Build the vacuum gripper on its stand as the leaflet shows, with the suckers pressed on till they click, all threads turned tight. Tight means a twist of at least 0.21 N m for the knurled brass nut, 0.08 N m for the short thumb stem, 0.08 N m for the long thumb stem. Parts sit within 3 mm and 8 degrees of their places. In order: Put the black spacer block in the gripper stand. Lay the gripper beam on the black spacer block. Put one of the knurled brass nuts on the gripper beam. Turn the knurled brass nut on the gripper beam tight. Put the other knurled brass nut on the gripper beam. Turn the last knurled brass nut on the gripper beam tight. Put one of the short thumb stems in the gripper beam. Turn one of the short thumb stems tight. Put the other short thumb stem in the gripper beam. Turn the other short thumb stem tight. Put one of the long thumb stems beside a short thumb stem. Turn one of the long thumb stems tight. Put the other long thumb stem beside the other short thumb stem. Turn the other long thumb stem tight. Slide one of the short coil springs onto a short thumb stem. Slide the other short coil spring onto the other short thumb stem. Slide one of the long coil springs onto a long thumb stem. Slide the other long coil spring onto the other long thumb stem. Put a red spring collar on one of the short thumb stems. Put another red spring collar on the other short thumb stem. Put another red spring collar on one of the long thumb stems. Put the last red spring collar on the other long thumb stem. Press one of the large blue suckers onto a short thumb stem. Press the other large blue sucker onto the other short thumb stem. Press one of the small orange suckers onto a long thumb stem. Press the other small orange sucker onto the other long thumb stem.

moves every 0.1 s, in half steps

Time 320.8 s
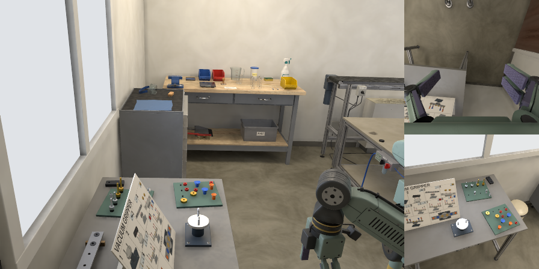C521 R571651411500600500515500401120e647632386

hold
R496500501
R483494501501500507500
R460486504502498519500
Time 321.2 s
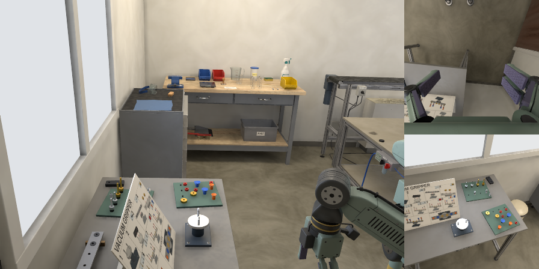C521 R569651411497600500515501401120e647632386

R433472505503496533500
R405456509505496545500e484502502
R385434510507494556500e481500505
R368408508508494568500e477502506
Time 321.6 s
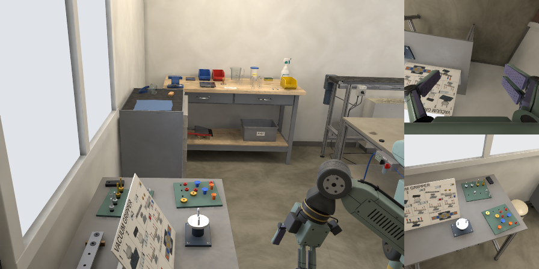C521 R548640412464593503517510402120e643632387

R359378505508494578500e473508504
R363352502509496582500e468508505
R372324497510496589500e468510505
R393306491511494591500e469512507
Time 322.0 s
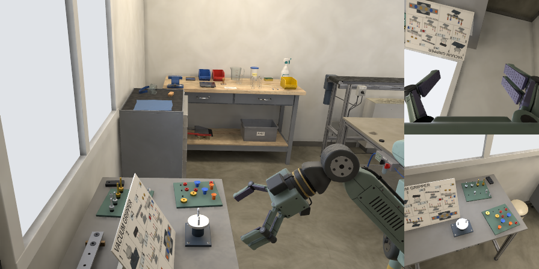C521 R521608412419558507509524403120e635633389

R418294484511494591500e469514507
R443288479508496591500e469512507
R470298472506496585500
R493314469507496579500
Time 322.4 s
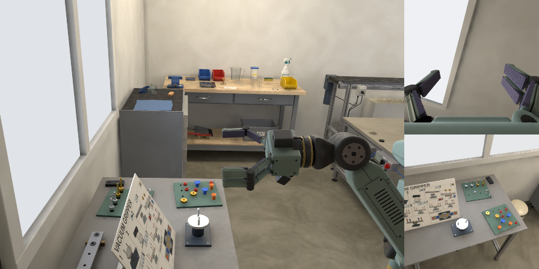C521 R510566408400503506495531405120e628634391

R511334468506496572500
R522362470504496563500e481512505
R527388473501496553500e484508505
R525414477502496542500
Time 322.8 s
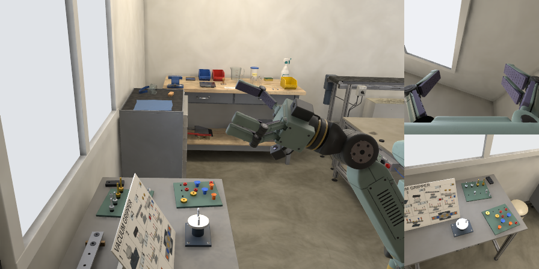C521 R514539402407463504484529406120e623636393

R520442484502496529500
R511470491501498517500
hold
R502498499
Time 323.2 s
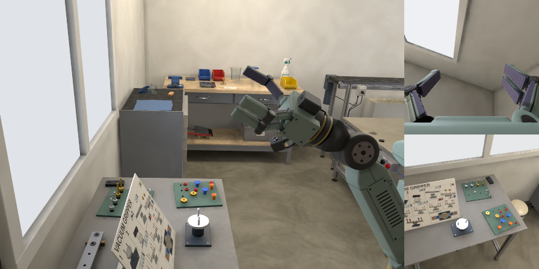C521 R516534400411454503482528406120e621637394

hold
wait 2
R501494502500500503500
R505482506499500508500
R511464514500502516500
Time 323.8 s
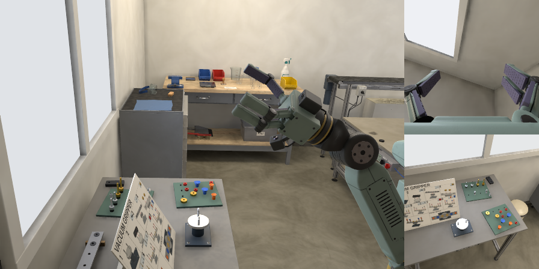C521 R517532401412452503482527405120e620637394

R517448522499504524500
R527432527498504530500
R537420530497506538500
R550412537498506545500e469492525
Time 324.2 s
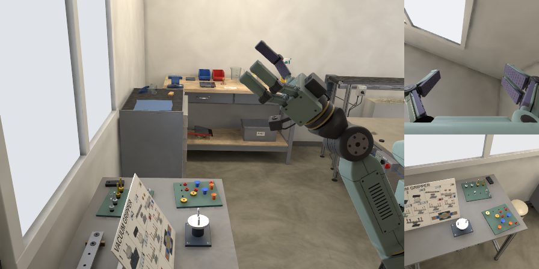C521 R522519406424435507474521406120e615636398

R562408540498508552500
R575410545498508558500
R587414545499508562500
R597426545498508565500
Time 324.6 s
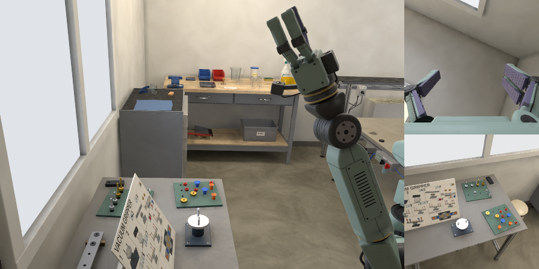C521 R535502414451414511464508407120e607634405

R605440542500508567500e448494554
R612456544499508570500e445494562
R609478546499508570500e446492566
R607498545501508571500e452492569
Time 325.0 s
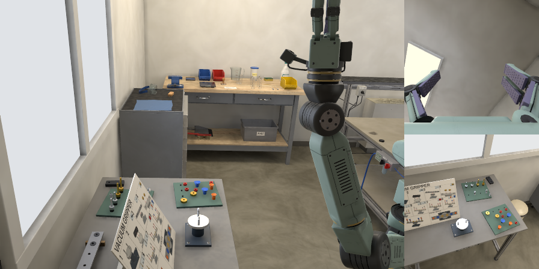C521 R559491424502401515460486410120e598633416

R599516544501506568500e457490571
R593534549500506567500e459488574
R581548550498506565500e467488575
R567560549499506560500e471486569
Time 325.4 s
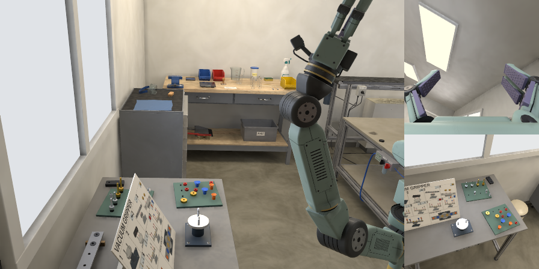C521 R578497434546413514467468411120e589631430

R556568550499504557500e477486570
R541574552498504552500e481486566
R532578553497504551500e486486565
R523574551497504544500e489486557
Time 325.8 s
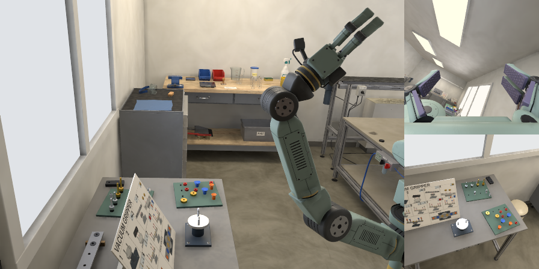C521 R587512445575436513479457412120e585630443

R516570546497502538500e493488552
R512564544497502535500e499488547
R507556538498502530500e498486542
R505546532497502522500
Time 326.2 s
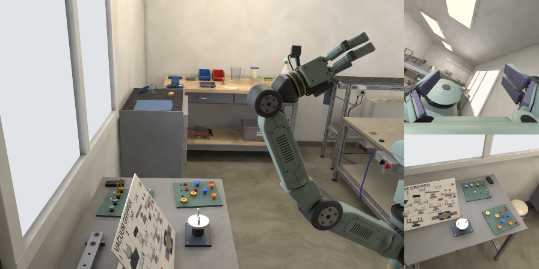C521 R590524453588454513487452413120e583629453

R502536524498502517500
R501526517498502514500
R502514509
hold
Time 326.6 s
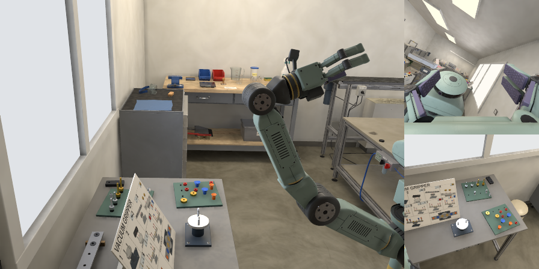C521 R590531458593464512492449414120e583628456

hold
hold
hold
hold
R509502495502504503500
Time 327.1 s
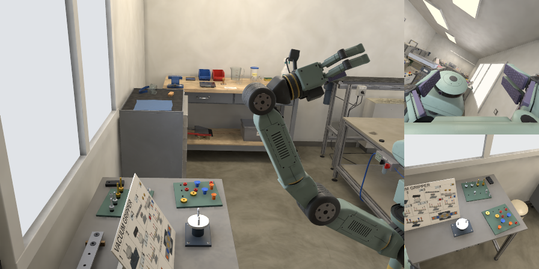C521 R590531458593464512492449414120e583628456

R526504487507512509500
R548510474512524518500e499496534
R569520458520534528500e500494548
R577534439526544536500e503492559
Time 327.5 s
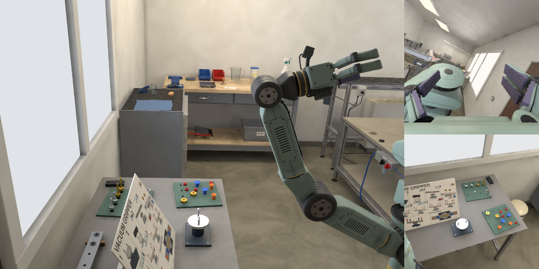C521 R597532454596473499486454412120e583627462

R574554420532554541500e504492566
R562580402540562547500e509492575
R541608391548568551500e513490584
R509634393554570552500e520488592
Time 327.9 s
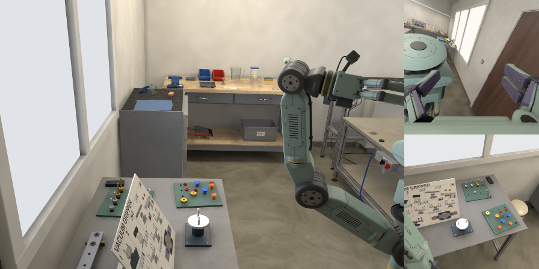C521 R612546436591508459463469413120e584626477

R475658408561570551500e525488595
R442676431567568549500e532488595
R418688461570566546500e539488594
R403690498569562542500e544490590
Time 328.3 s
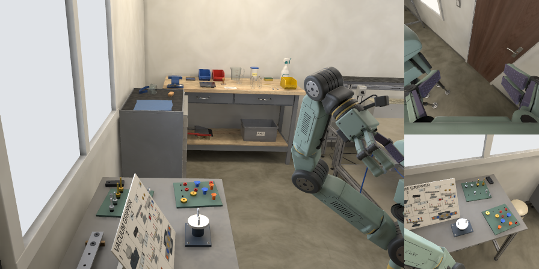C521 R603584418547564439428488431120e589624496

R397686534571558538500e549490584
R403670562568552530500e549490574
R416652580563544524500e548490567
R433632589558536518500e546490558
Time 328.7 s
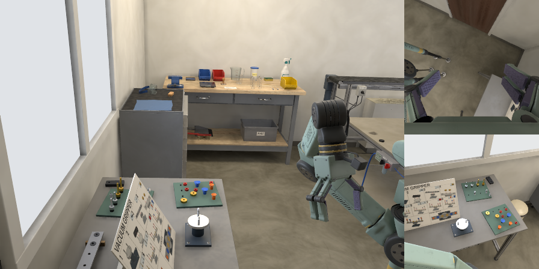C521 R583620428511594467409497459120e599623512

R452604587548528513500e541492544
R467580577539522510500e535494534
R479554557528516506500e524496524
R490532536518510503500e516496513
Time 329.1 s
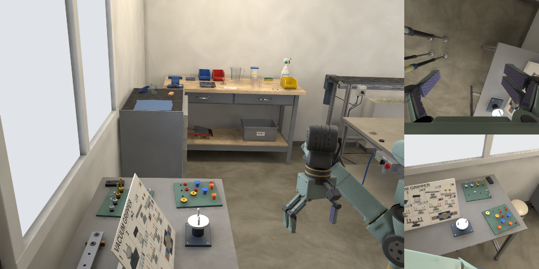C521 R576638444502600493403500474120e605622520

R497514515
hold
R500498500
hold
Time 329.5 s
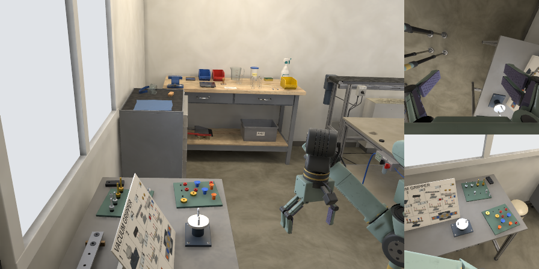C521 R575640446501600497403500476120e606622520

hold
B502498499
B507495497
B512490495
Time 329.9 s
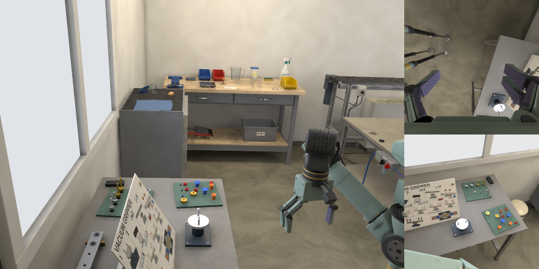C521 R574639447501600497403500476120e605622521

B518486493
B523481491
B528477488
B531474486
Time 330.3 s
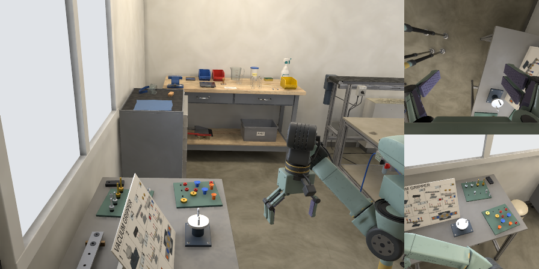C521 R563640457501600497402500478120e597622530

B536470484
B539467483
B543464482
B546461480
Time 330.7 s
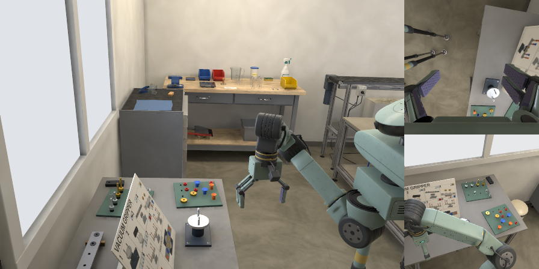C521 R547639473501600497402500482120e582622547

B549458479
B551457478
B554455477
B555454476
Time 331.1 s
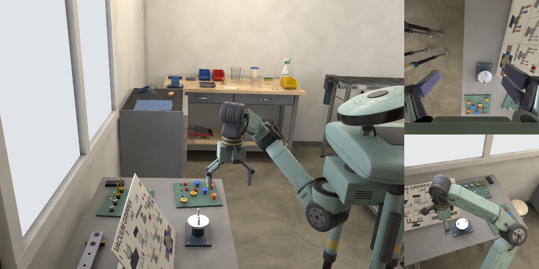C521 R525639498500600497401500489120e563622571

B556452476
B556452476
R500500500 B556453476
B555454476
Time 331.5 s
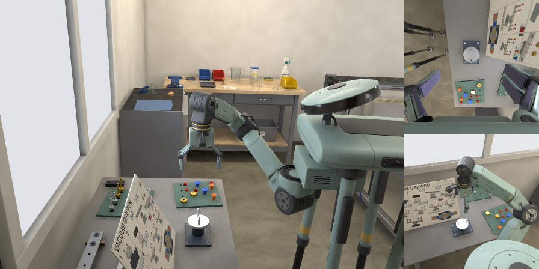C521 R498639532500600497400500497120e544622598

B553455477
B551456478
B550457478
B548459479
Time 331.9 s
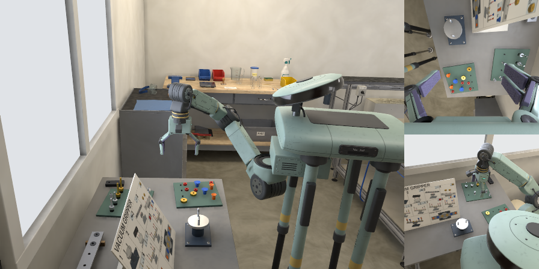C521 R478639562500600497400500503120e529622625

B545463481
B542466482
B537469484
B532473486
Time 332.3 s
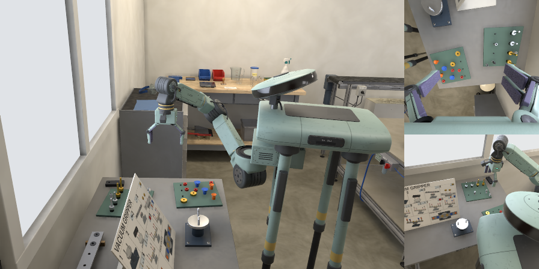C521 R463640587500600497400500508120e517622647

B528476488
B524480489
B520484491
B515489494
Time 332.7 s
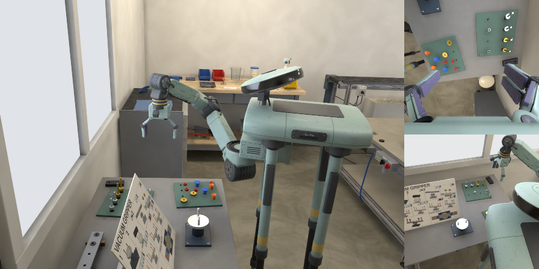C521 R456640602500600497401500512120e511622660

B509493497
hold
hold
hold
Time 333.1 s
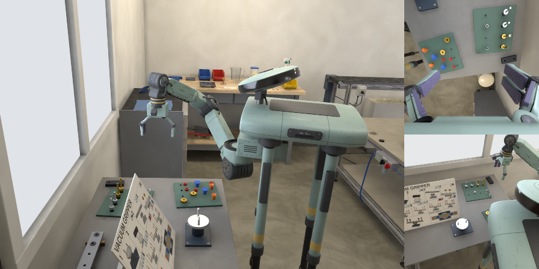C521 R454640605500600497401500512120e510622663

hold
hold
hold
hold
R490498503498508501460
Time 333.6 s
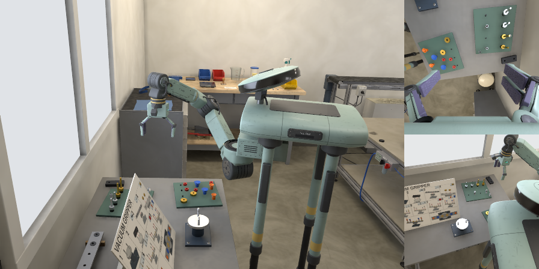C521 R454640605500600497401500512120e510622663

R478498507498518501460
R454512516503530500460
R433532522509540495460
R416556529515546490460
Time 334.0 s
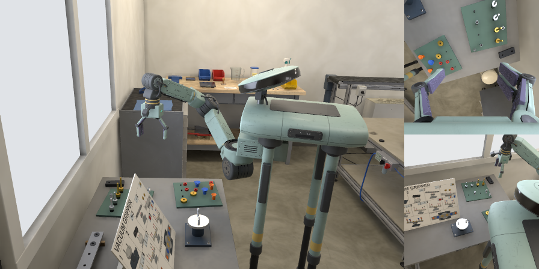C521 R447641607499600498404500527106e508620660

R404570533520550489460
R399580534515550493462
R403584532507548502500
R405590532501550507500
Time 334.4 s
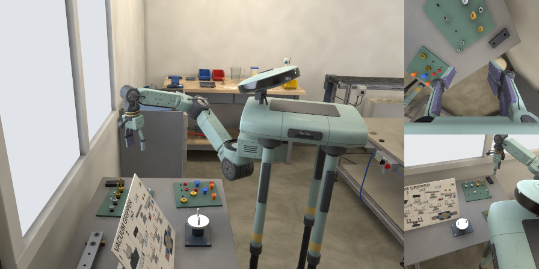C521 R425658614507599507422502562065e496622654

R408594532500550510500
R414596527500548510500
R419604526497548510500
R428604522496548508500
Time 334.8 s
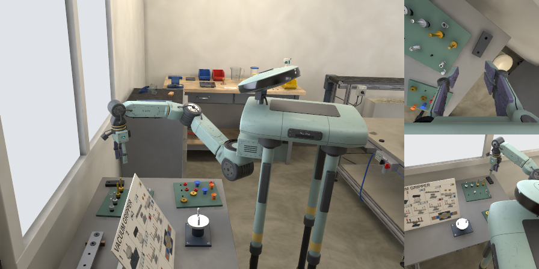C521 R408678620505600504448499585055e487631653

R439604520496550508500
R459592512498548507500
R475576507498542507500
R487554503498530507500
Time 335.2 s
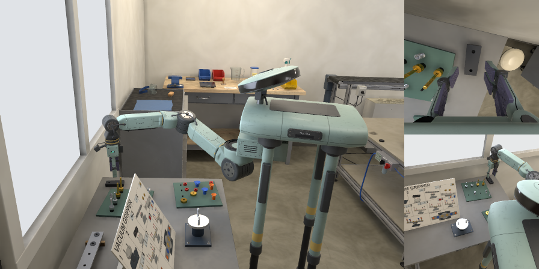C521 R398697623502600501480499598055e482640653

R496532501498518504500
R500514500
R500504500
hold
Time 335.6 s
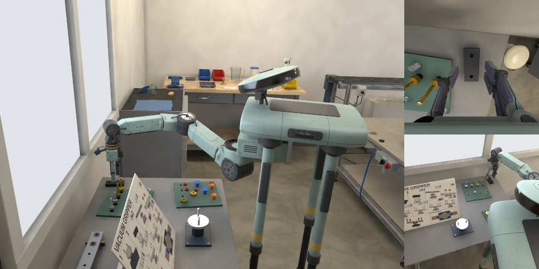C521 R398701623500600500488500599055e483642654

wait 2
R500510500
R500522500
R500532500500502500500
R500534500
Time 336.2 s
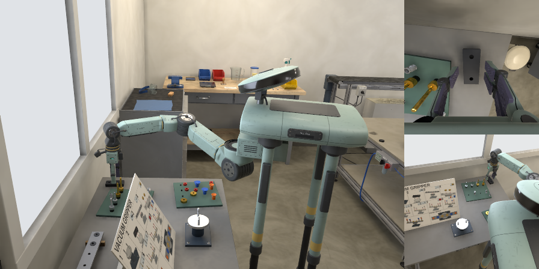C521 R398704623500600500488500599055e482644655

R502528499
R500518500
R500508500
hold
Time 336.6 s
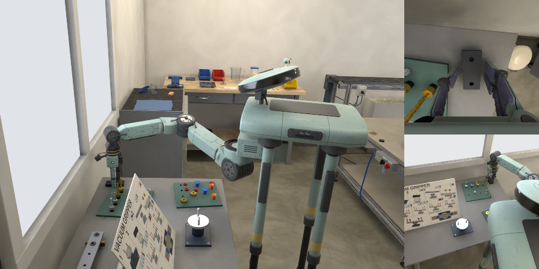C521 R398709623500600500488500599055e482645655

hold
R500500500500500500460
R500500500500500500460
R500500500500500500460
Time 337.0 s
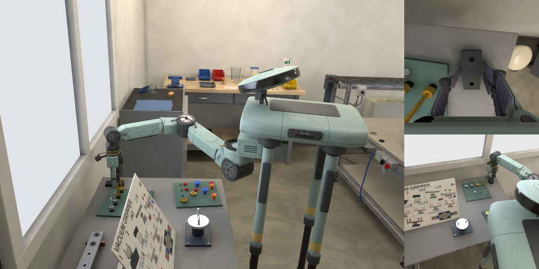C521 R398709623500600500488500599047e482645655

R500500500500500500460
R500500500500500500460
R500500500500500500490
R500500500500500500490
